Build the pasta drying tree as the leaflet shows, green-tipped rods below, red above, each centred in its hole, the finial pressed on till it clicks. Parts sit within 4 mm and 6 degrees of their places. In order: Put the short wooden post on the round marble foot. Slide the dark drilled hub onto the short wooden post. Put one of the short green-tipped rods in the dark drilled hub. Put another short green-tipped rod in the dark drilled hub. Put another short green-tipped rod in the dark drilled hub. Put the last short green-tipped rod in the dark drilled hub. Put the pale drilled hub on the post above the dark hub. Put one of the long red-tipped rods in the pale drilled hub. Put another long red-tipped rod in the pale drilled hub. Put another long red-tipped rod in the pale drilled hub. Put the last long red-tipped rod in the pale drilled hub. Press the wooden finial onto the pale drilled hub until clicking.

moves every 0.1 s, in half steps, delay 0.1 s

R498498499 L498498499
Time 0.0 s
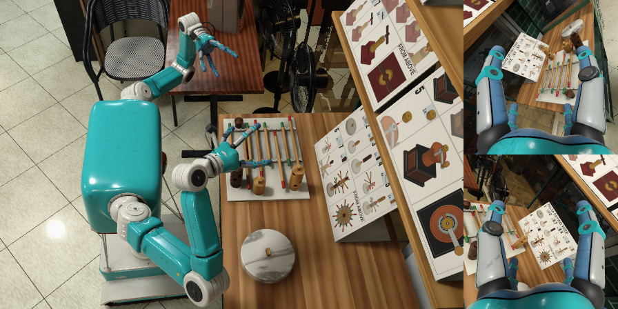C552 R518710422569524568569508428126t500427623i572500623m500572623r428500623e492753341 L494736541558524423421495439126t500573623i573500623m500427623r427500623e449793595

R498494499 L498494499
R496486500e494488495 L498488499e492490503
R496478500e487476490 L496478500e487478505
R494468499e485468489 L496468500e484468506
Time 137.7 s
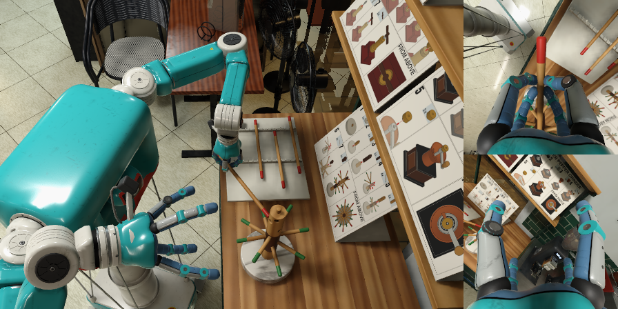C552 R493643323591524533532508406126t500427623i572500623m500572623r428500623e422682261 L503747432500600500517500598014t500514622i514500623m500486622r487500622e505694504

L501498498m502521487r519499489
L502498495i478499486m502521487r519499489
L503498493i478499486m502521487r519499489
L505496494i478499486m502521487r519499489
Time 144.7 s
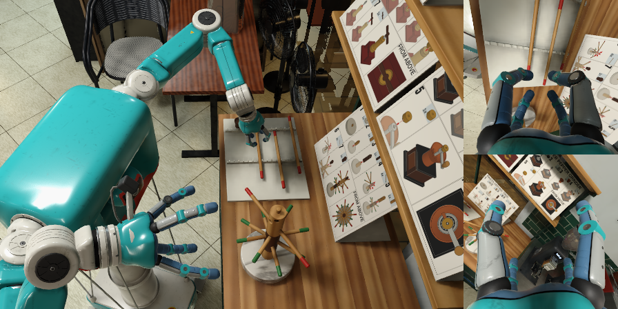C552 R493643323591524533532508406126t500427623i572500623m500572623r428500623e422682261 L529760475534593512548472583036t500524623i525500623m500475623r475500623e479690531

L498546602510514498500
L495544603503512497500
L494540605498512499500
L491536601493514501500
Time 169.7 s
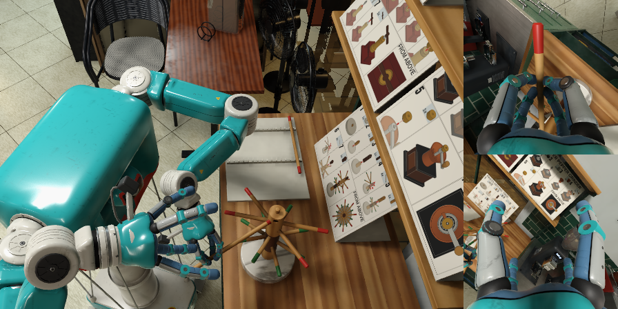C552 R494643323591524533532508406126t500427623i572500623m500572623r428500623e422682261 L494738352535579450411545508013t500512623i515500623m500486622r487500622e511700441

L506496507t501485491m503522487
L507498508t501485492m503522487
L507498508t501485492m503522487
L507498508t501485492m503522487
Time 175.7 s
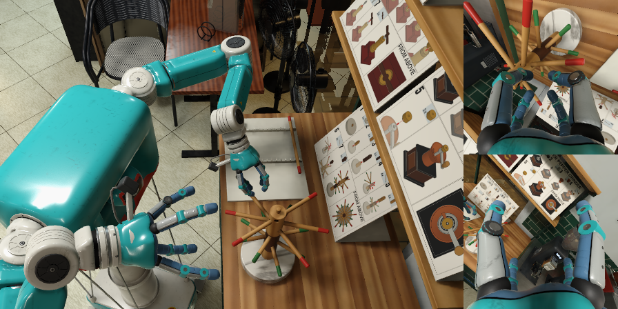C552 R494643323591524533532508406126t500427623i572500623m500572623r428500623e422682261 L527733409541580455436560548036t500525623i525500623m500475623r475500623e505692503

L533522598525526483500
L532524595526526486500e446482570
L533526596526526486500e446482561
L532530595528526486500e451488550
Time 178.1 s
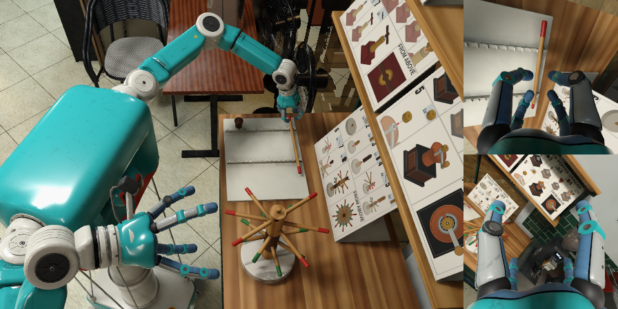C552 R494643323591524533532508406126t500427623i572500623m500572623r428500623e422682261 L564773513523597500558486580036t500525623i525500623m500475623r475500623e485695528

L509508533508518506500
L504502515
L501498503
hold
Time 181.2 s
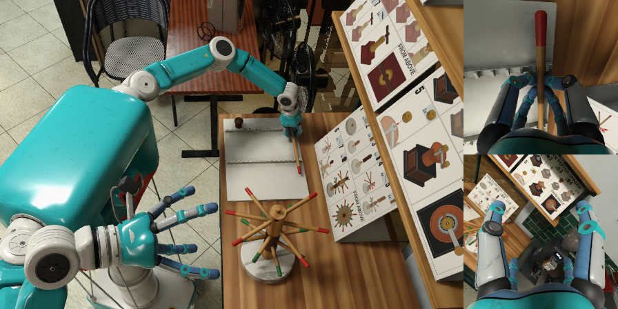C552 R494643323591524533532508406126t500427623i572500623m500572623r428500623e422682261 L567797510521598502565485575013t500513622i513500622m500487622r486500622e493710520

L498464499i480500488
L496454494499502497500
L492450483501504494500
L485442460503508484500
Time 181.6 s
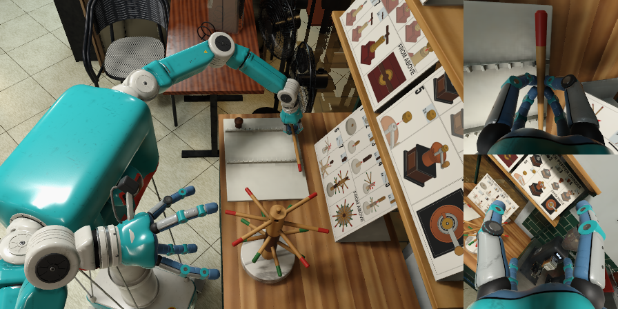C552 R494643323591524533532508406126t500427623i572500623m500572623r428500623e422682261 L567790509523597501565484574013t500513622i513500622m500487622r486500622e491704523

L478434437505512478500
L473428424504514476500
L473424420503514475500
L472424417503512475500
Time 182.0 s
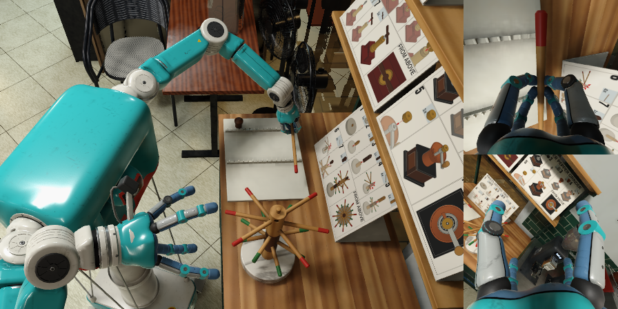C552 R493643323591524533532508406126t500427623i572500623m500572623r428500623e422682261 L563776496538592502568471568013t500513622i513500622m500487622r487500622e485694528

L471426419503510479500
L471424419502510481500
L473424420499510482500
L473424420498508486500
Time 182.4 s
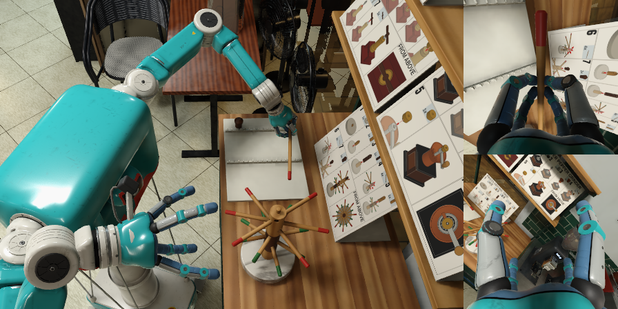C552 R494643323591524533532508406126t500427623i572500623m500572623r428500623e422682261 L557760478552585499567459562013t500513622i513500622m500487622r487500622e483689529

L473424420497506488500
L472424417496506489500
L473426420496506494500e523480478
L473426420495506496500
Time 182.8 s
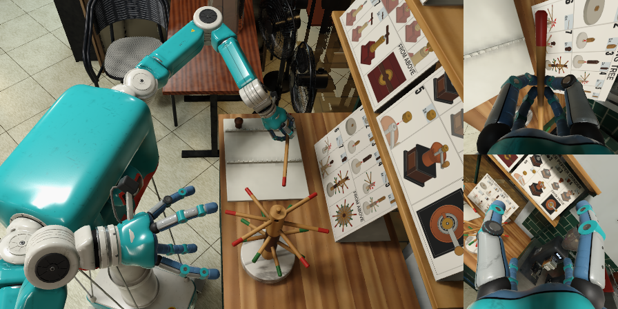C552 R493643323591524533532508406126t500427623i572500623m500572623r428500623e422682261 L551744460559580495566455560013t500513622i513500622m500487622r487500622e486686525

L474426422495506498500
L476438432494506499500
L482450448494504499500
L488470473
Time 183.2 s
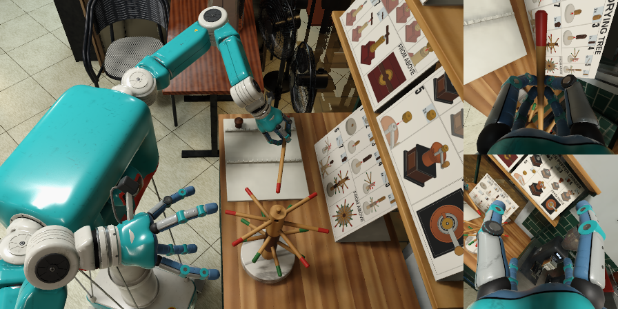C552 R493643323591524533532508406126t500427623i572500623m500572623r428500623e422682261 L546730445560579489568456559013t500513622i513500622m500487622r487500622e492683519

L495488491
hold
hold
hold
hold
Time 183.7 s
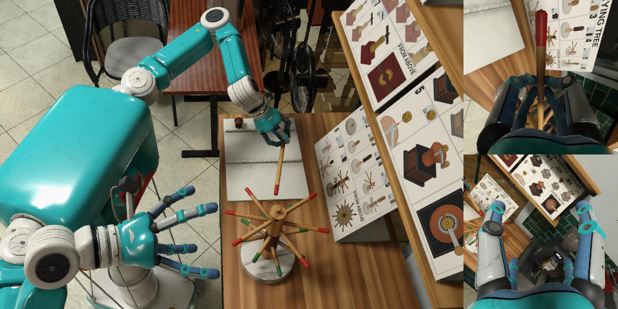C552 R493643323591524533532508406126t500427623i572500623m500572623r428500623e422682261 L545728442560579488568457559013t500513622i513500622m500487622r487500622e492683518

L509512491500502500500
L515522481497502501500
L514522473
L509514475498502499500
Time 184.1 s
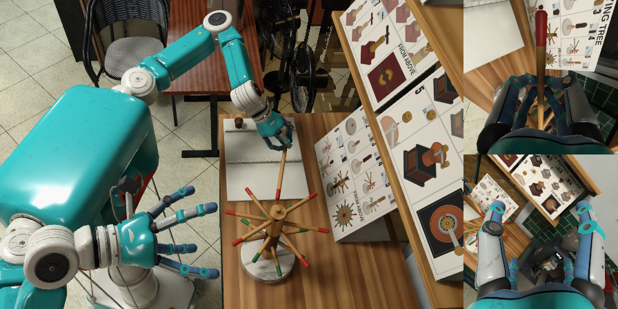C552 R494643323591524533532508406126t500427623i572500623m500572623r428500623e422682261 L548732439560579487569458559013t500513622i513500622m500487622r487500622e495685516

L502506486
Li480501489m500519489r520501488
hold
hold
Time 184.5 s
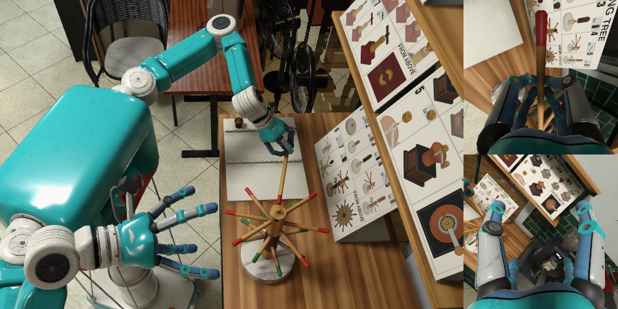C552 R493643323591524533532508406126t500427623i572500623m500572623r428500623e422682261 L548733437560579486569458558013t500513622i513500622m500487622r487500622e497686514

L498496499
L498496495i480501488r520501488
L497496492i480501488r521501488
L498496490i480501488r521501488
L496498489i480501488r520501488
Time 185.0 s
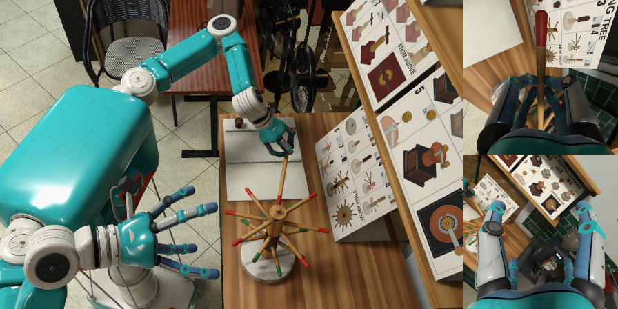C552 R493643323591524533532508406126t500427623i572500623m500572623r428500623e422682261 L548733436560579486569458558013t500513622i513500622m500487622r487500622e498686513

L496498489i480501488r520501488
L496496489i480501488r520501488
L496496489i480501488r520501488
L496496489i480501488r520501488
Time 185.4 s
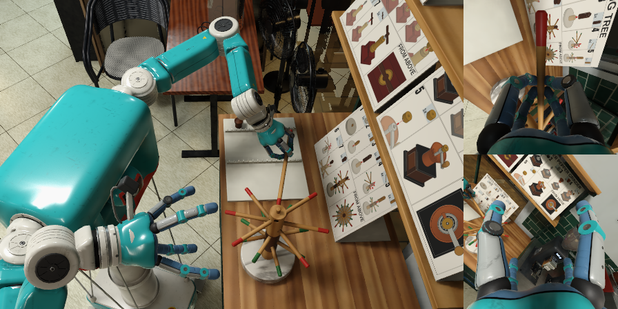C552 R494643323591524533532508406126t500427623i572500623m500572623r428500623e422682261 L548733433560579486569458558013t500513622i513500622m500487622r487500622e499686511

L496496489i480501488r520501487
L496496489i480501488r520501487
L498498490i480501488r520501488
L498498490i480501488r520501488
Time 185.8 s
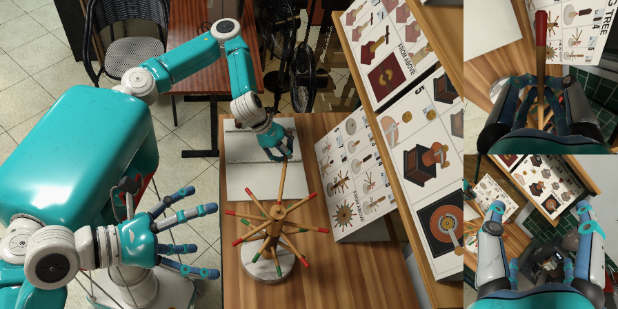C552 R494643323591524533532508406126t500427623i572500623m500572623r428500623e422682261 L547733431560579486569458558013t500513622i513500622m500487622r487500622e501687509

L496498489499498502500i480501488r520501488
L496496489i480501488r520501488
L496496489i480501488r520501488
L495496491i480502488r520501488
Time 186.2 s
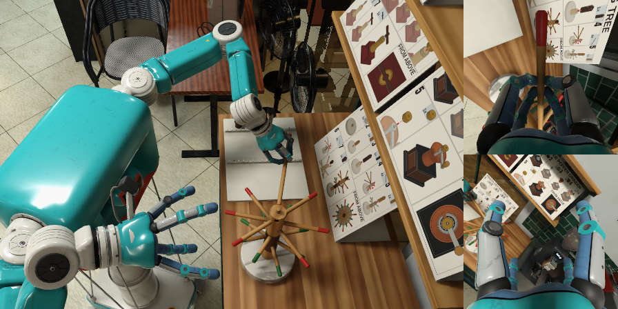C552 R494643323591524533532508406126t500427623i572500623m500572623r428500623e422682261 L547733429559579486569458559013t500513622i513500622m500487622r487500622e502687507

L496498489i480502488r520502488
L496498489i480502488r520502488
L498496490i480502488r520502488
L497496492i480502488r520502488
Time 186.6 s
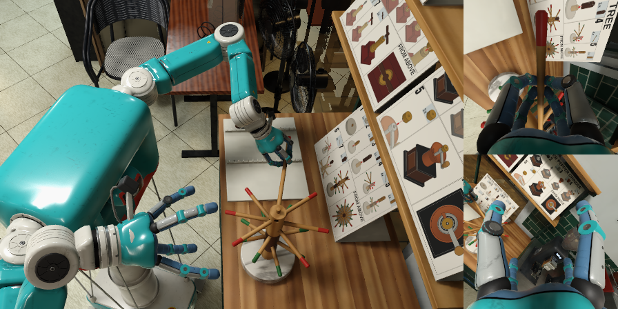C552 R494643323591524533532508406126t500427623i572500623m500572623r428500623e422682261 L546733426559579486569458559013t500513622i513500622m500487622r487500622e503687505

Li480502488r520502488
Li480502488r520502488
L498496499i480502488r520502488
Li480502488r520502488
L497498497
